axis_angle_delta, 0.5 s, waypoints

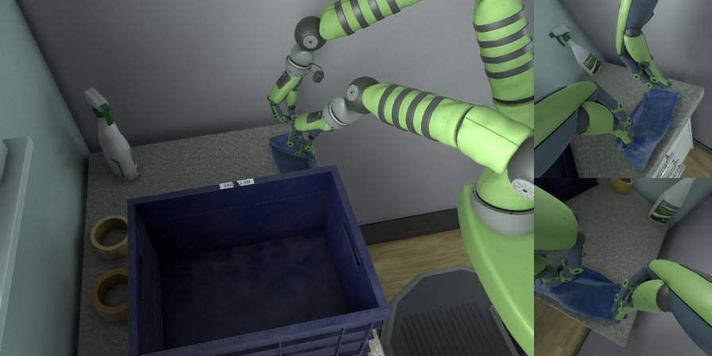R 542 -485 997, -30 -1 -95, 95 5 -30, 0, tips 15 37 145, 25 45 144, 5 45 144. L 534 -360 998, 0 0 -100, -90 44 0, 0, tips 15 -35 146, 23 -43 143, 6 -47 145. Camera 765 387 1885, -10 -61 -79, -98 19 -3

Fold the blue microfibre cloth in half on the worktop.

right position: 3.5 0.1 -3.6; rotation: -0.06 1.00 0.00 9.6; thumb: 0.0 0.1 -0.1; index: -0.1 -0.3 -0.2; middle: 0.0 -0.1 -0.1
left position: 3.5 0.1 -3.6; rotation: 0.49 0.64 -0.59 0.3; thumb: 0.2 -1.3 -0.1; index: -0.2 0.6 -0.2; middle: -0.1 0.6 -0.3
